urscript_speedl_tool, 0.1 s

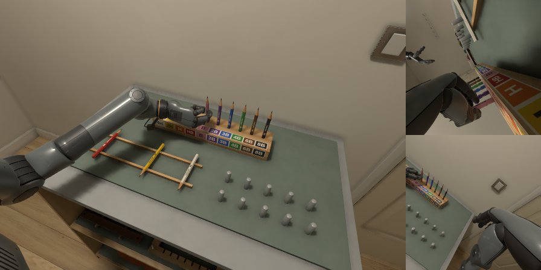R 347 230 168, 0 100 0, 33 0 94, 96, tips 17 -13 122, 29 106 123, 6 107 125, -18 107 121. L 26 459 597, 72 21 67, -68 2 73, 10, tips 16 -33 124, 25 -59 125, 6 -60 125, -14 -42 56. Base. Camera 562, 3 69 73, 100 -4 0

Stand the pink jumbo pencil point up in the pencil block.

speedl(in_tool([0.000, 0.000, 0.000, 0.00, 0.00, 0.00]), a=5) # right
rq_move(0) # right
set_thumb([0.000, 0.000, 0.000]) # right
set_index([0.000, 0.000, 0.000]) # right
set_middle([0.000, 0.000, 0.000]) # right
set_ring([0.000, 0.000, 0.000]) # right
speedl(in_tool([0.021, 0.056, -0.158, 0.00, 0.55, -0.11]), a=5) # left
rq_move(205) # left
set_thumb([0.000, 0.025, 0.000]) # left
set_index([0.010, -0.043, 0.000]) # left
set_middle([0.000, -0.018, 0.000]) # left
set_ring([-0.001, 0.010, 0.041]) # left
set_base([0.000, 0.000, 0.00])
